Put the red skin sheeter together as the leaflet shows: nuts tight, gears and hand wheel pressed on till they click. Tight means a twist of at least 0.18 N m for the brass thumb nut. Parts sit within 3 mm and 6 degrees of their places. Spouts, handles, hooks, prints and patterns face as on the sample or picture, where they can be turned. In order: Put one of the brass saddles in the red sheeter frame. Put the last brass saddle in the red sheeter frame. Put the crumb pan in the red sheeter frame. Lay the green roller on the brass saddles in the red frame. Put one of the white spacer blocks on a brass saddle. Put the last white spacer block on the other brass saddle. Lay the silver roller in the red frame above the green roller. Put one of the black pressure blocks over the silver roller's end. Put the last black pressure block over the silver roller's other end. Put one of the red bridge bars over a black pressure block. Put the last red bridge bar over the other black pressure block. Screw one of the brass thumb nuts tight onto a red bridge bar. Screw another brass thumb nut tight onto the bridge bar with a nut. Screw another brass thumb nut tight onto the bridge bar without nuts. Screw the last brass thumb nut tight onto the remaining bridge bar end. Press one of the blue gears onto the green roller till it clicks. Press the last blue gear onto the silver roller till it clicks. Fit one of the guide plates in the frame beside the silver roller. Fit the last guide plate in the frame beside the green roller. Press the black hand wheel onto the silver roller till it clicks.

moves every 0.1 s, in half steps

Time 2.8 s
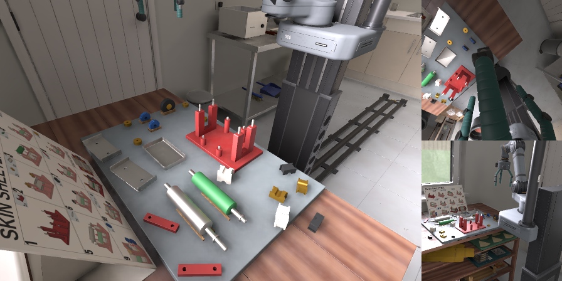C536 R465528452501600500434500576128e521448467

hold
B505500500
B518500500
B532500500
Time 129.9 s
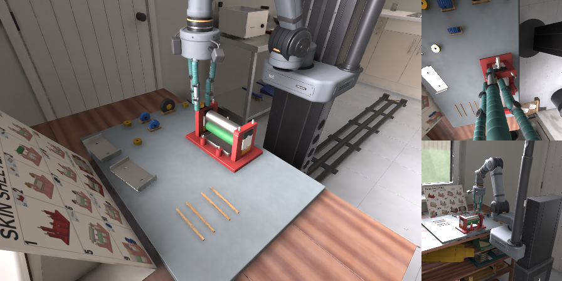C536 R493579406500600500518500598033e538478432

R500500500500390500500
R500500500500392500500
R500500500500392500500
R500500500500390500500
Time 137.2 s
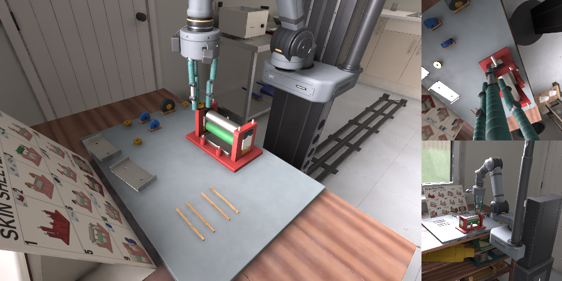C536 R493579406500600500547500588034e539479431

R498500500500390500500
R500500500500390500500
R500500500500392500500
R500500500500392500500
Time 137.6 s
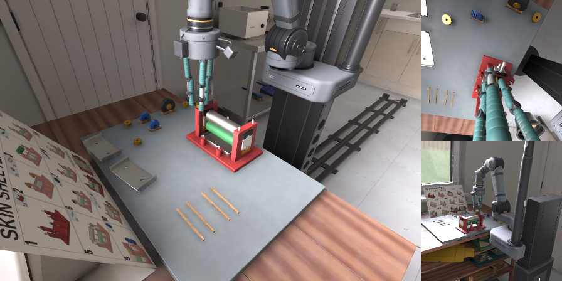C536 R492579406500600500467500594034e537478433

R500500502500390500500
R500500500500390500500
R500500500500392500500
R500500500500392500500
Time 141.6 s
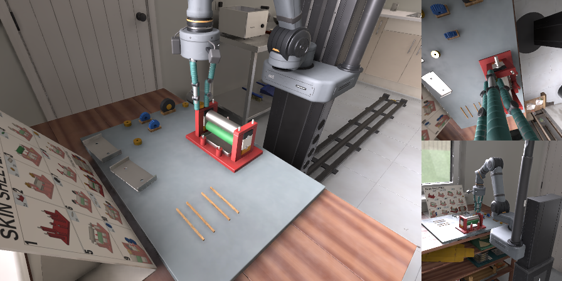C536 R493579406501600500547500588024e538478432

R500498500500610500500
R500498500500610500500
R498498500500610498500
R498498500498610498500
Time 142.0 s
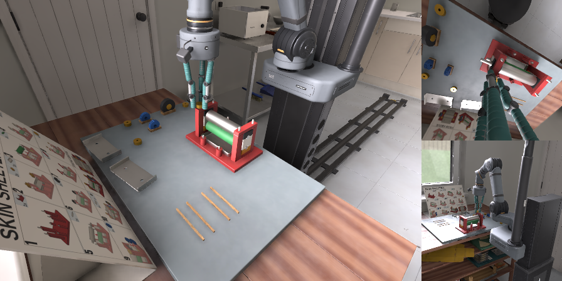C536 R493579406501600500597499524024e539479431

R498498500498608500500
R500498500500608500500
R500498500500610500500
R498498500500606500500
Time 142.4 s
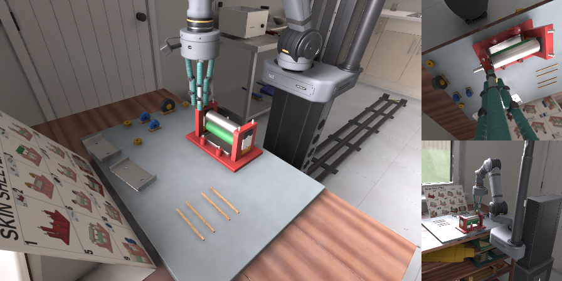C536 R493579406500600500584500446024e541480429

R498498500500590500500
R498498500500570500510
R498498500500544500509
R498498500500522500500
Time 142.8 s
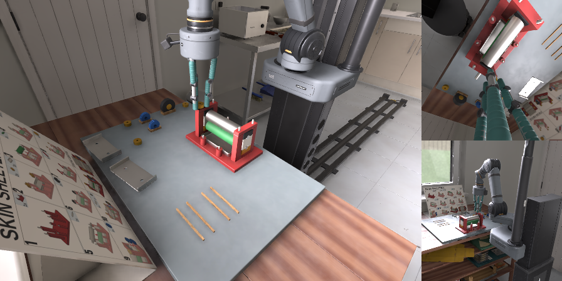C536 R492579406500600500552500414032e542481428

R502500500500508498500
hold
R502500500500500500500
hold
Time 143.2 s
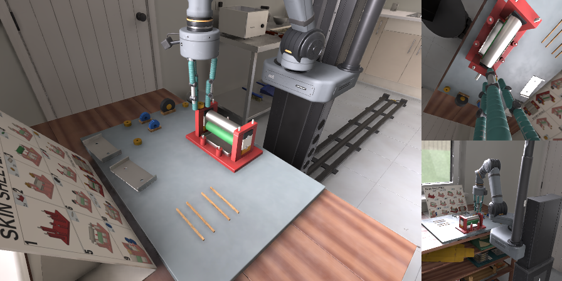C536 R492579406500600500550500413033e542481428

hold
hold
R500500500500472500500
R500500500500442500500
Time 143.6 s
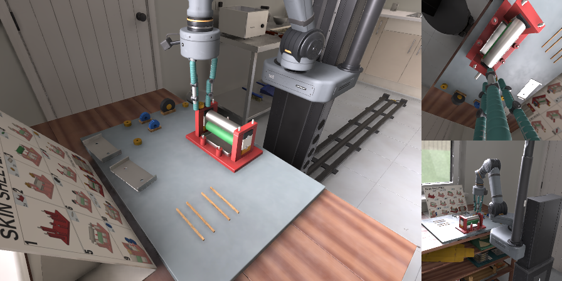C536 R493579406500600500562500421033e542481428

R498500500500416500500
R498500500500400500500
R500500500498392500500
R502500500498390500500
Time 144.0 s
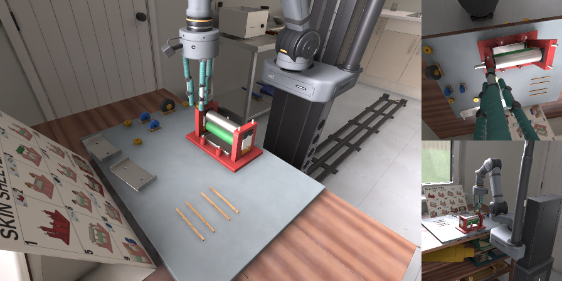C536 R492579406500600499599499485033e540480430

R502500500500392500500e498500502
R500500500500392502500
R500500500500390502500
R498500500500390500500
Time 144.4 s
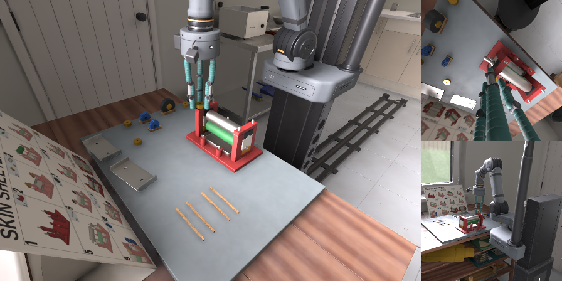C536 R493579406500600500578500562033e540479431

R498500502500390500500
R500500500500392500500
R502500500500392500500
R500500500500390500500
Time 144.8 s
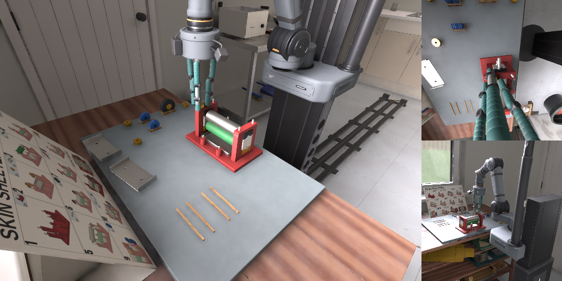C536 R493579406500600500507500600033e538478432

R498500500500390500500
R500500500500392500500
R500500500500392500500
R500500500500390500500
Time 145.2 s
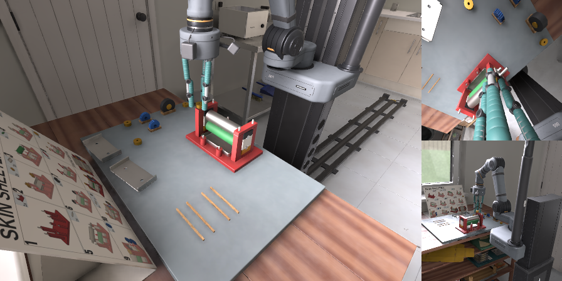C536 R492579406500600500432500573033e536478435

R500500500500390500500
R500500500500392500500
R500500500500392500500
R500500500500392500500
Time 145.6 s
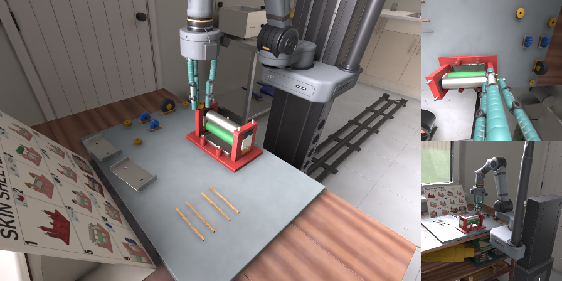C536 R492579406500600500400500500033e534477437

R500500500500390500500
R500500500500390500500
R500500500500392500500
R500500500500392500500
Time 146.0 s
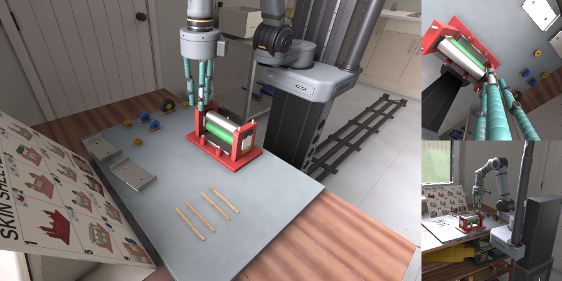C536 R492579406500600500432500426033e532477440

R500500500500392500500e495500507
R500500500500394500500
R500500500500408500500
R500500500500428500480
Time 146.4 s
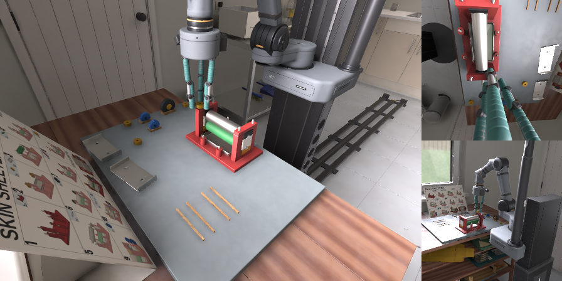C536 R492579406500600500499500400033e531477441

R500500500498456500500
R500500500498480500500
R500500500500494500500
hold
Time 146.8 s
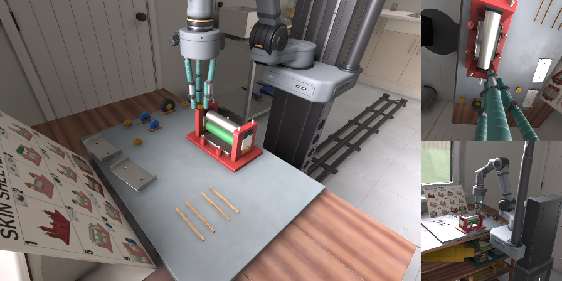C536 R492579406500600499514499401024e530477442

R500500500500500500500
hold
hold
hold
R500500500500526500500
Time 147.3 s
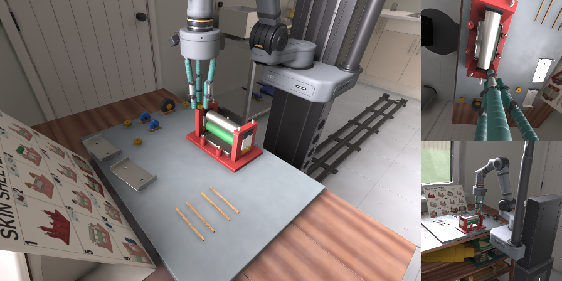C536 R492579406500600499514499401024e530477442

R500500500500552500500
R500500500500574500500
R500500500500590500500
R500500500500598498500
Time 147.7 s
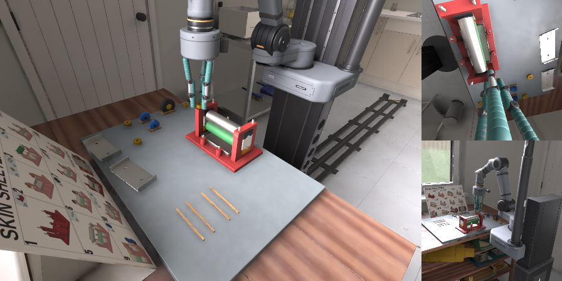C536 R492579406500600500463500407024e532477441

R500500500500600498500
R500500500500600498500
R500500500500600498500
R500500500500598498500
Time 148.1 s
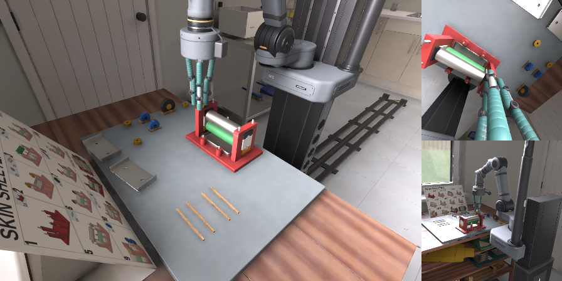C536 R493579406500600500409500458024e533477439

R500500500500598498500
R500500500500600498500
R500500500498598498500
R500500500498582498500
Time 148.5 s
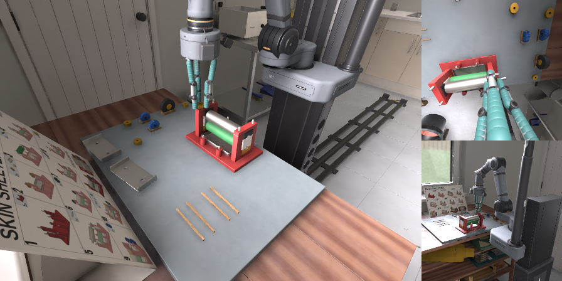C536 R493579406500600500405500531024e535477437

R500500500500562498500
R500500500500536498500
hold
hold
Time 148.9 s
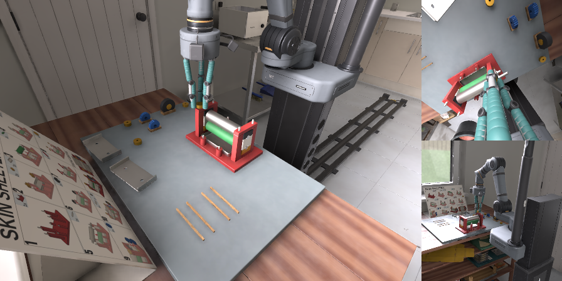C536 R493579406500600500418500558024e535477436

R500500500500524498500
R500500500500554498500
R500500500500578498500
R500500500500592498500
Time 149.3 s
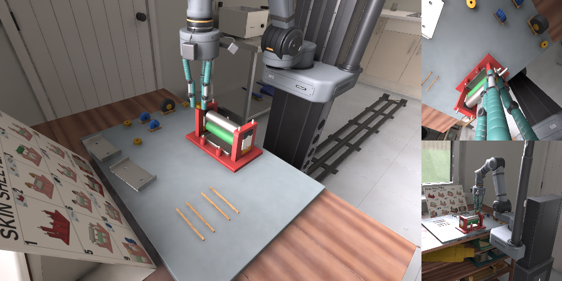C536 R493579406501600500443500583024e536478435

R500500500500598498500
R500498500498598498500
R500498500498584500500
R500498500500564500500
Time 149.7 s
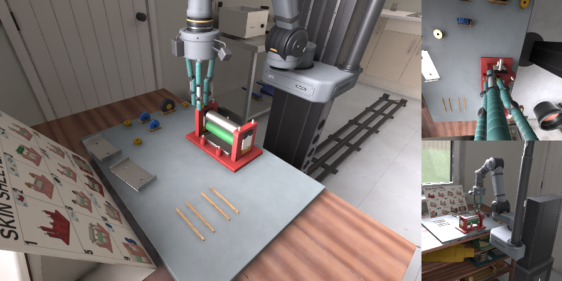C536 R493579406501600500510500600024e538478433

R500498500500536500500
hold
hold
hold
hold
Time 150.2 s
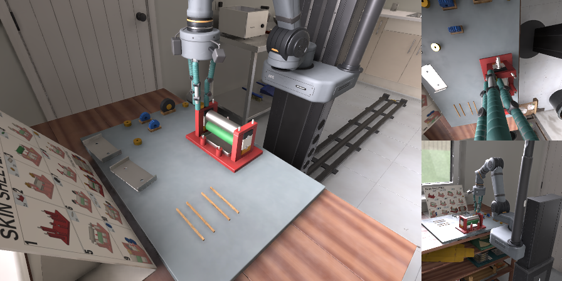C536 R493579406500600500526500597024e538478433

hold
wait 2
R500496502500526498500
R500496502500554498500
R500496500500578500500
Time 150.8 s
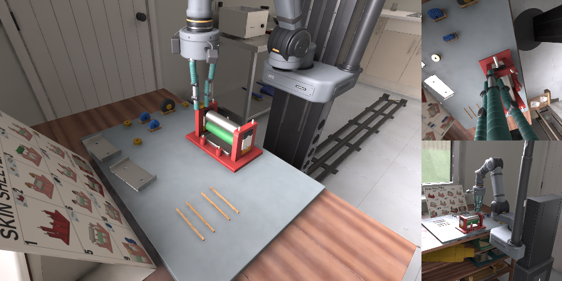C536 R493579406501600500550500586024e538478432

R500496500500592500500
R500496500500600500500
R500496502500598500500
R500496502498586500500
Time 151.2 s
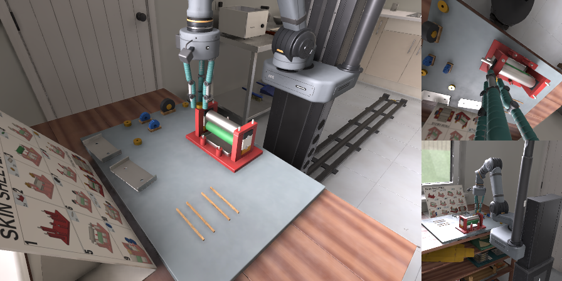C536 R493579406500600500594500533024e540479431

R500496500500568500500
R500496500500540500500
hold
hold
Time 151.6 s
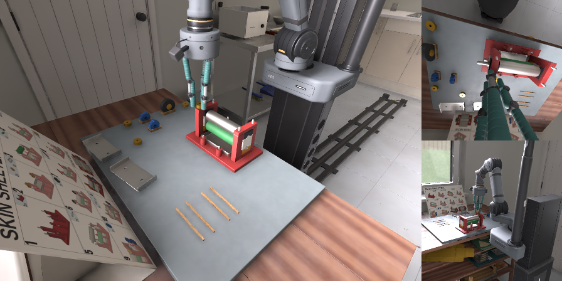C536 R493579406500600499599500511024e540479430

R500498500500504500510
hold
hold
R500498500
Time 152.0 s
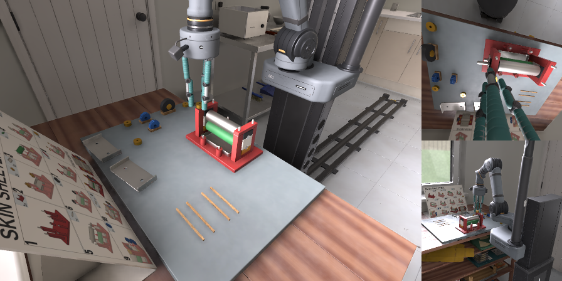C536 R492579406500600499600500509034e540479430

hold
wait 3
R500502500
hold
R500502500
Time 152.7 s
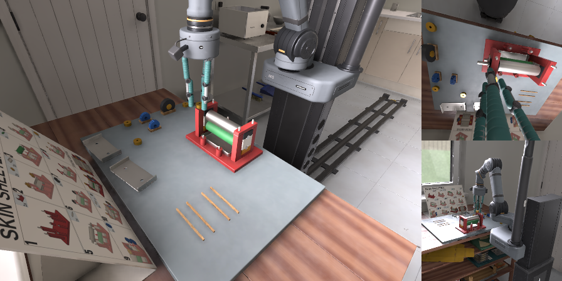C536 R492579406500600499600500509034e540479430

hold
hold
hold
R500492500
R500482502500500500507
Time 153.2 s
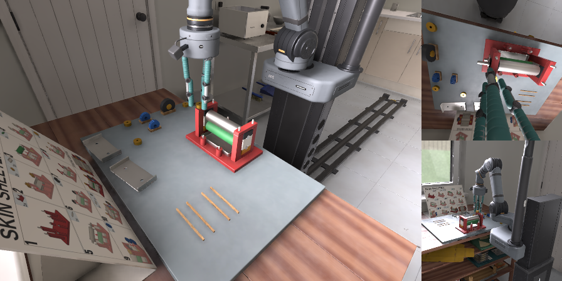C536 R492578406500600499600500509034e540479430

R498474500500496500500
R494474499500488500500
R481484496500466500500
R467494492500444500500
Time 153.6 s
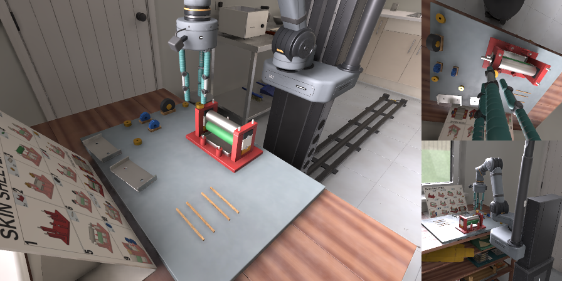C536 R490573405500600499596500527041e540479431

R453502491500424500500
R445506490500410500500
R442512488500404500500
R440520487500402500500
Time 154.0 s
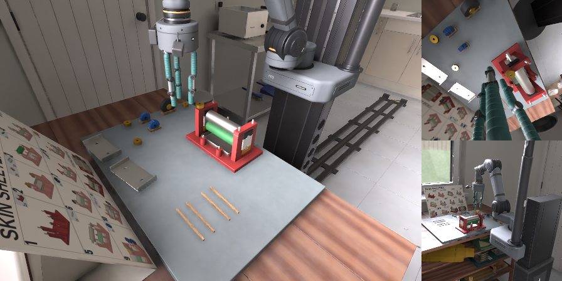C536 R478575403501600500558499581041e528482430

R442532486498402500500
R442542486498402502500
R440548489498402502500
R440550489498402502500
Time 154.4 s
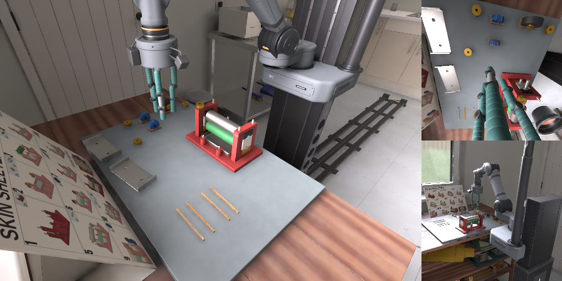C536 R465584400501600501488500599041e515490428

R440550487498402500500
R442550486498402500500
R442550488498402502500
R442546488498406502500
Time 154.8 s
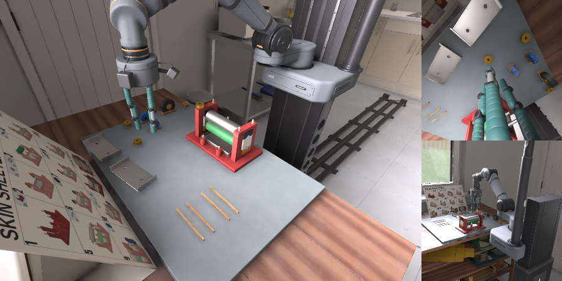C536 R453595398501600501424500566041e502502426

R448536488498416502500
R457528491498430502500
R473516495500454502500
R486508498500478502500
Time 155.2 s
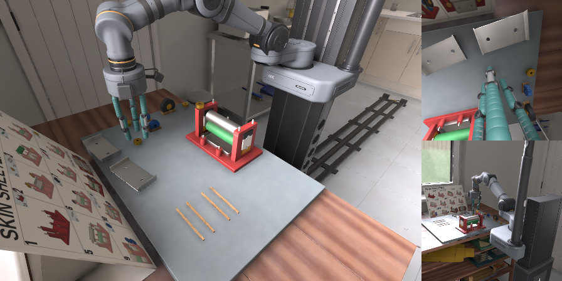C536 R445601396501600501404500527041e494513425

R496502496498492500500
R498500498498498500500
hold
hold
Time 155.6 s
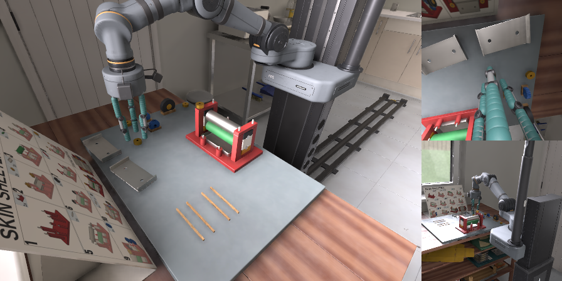C536 R444601396501600500403501525041e493514425

R500504500
R500510498
R500520498
R500528500
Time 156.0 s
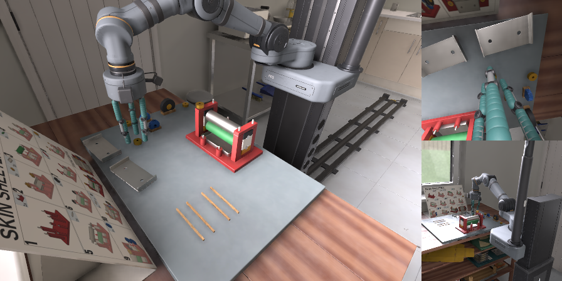C536 R444604396501600500403501525041e493515425

R500524500
R500514500500500500472
R500506500
R500504500
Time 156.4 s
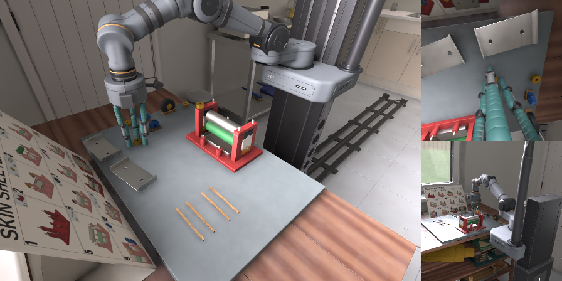C536 R444607396501600500403501525033e493516425

hold
hold
hold
hold
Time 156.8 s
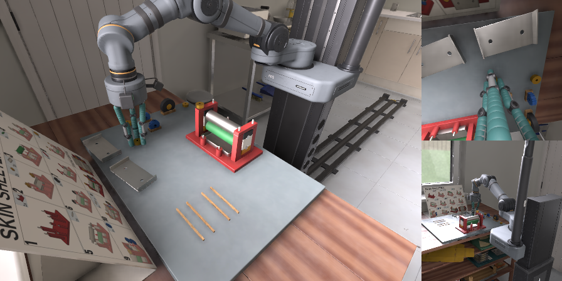C536 R444607396501600500403501525025e492516425

hold
R502492500
R504480500500498500500
R515458504500488500500
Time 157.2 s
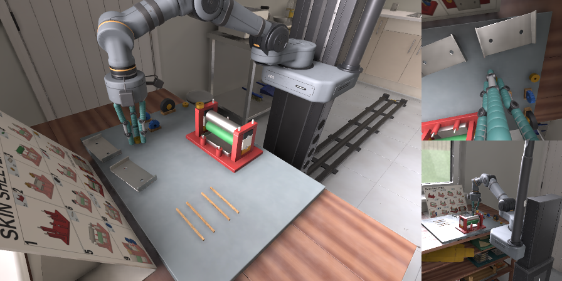C536 R445604396501600500403501523024e493515425

R527438511500474500500
R548426517502454500500
R567426523502436500500
R577430525502428498500
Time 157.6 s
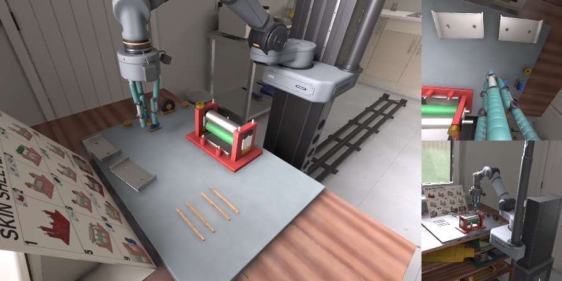C536 R456589399499600500401499485024e502499429

R580432527502424498500e566426531
R580436529502422498500e568434533
R584440529504420498500
R590454530504414498500
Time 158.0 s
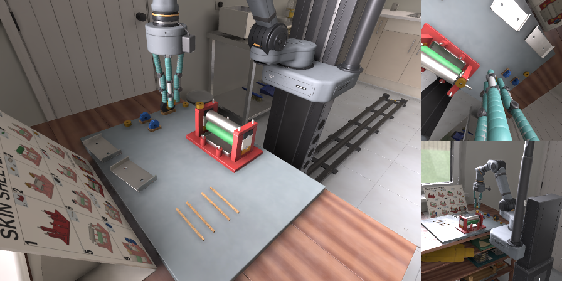C536 R474575405499600500426499432024e518483438

R594472532502408498500
R596488533502406498500
R596498531504406498500
R586506529504416498500
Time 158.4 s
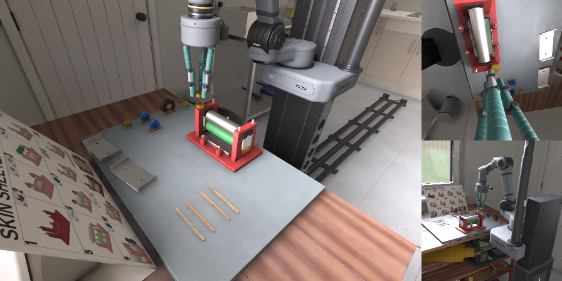C536 R494573412499600500487500401024e532475449

R571508524502432496500
R544508515502456496500
R521504508500476498500
R508502501
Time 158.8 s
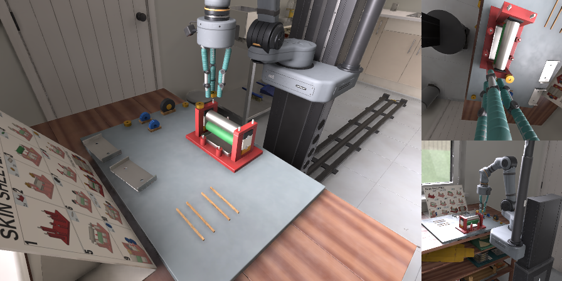C536 R503574415500600500516500401024e538474454

hold
R500500500
hold
R500502500
R500506502
R500508502
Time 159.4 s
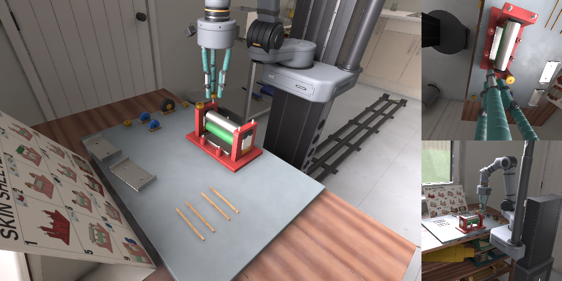C536 R503575415500600500516500401024e538474454

R498510500
R498512500
R500512500
R500510500
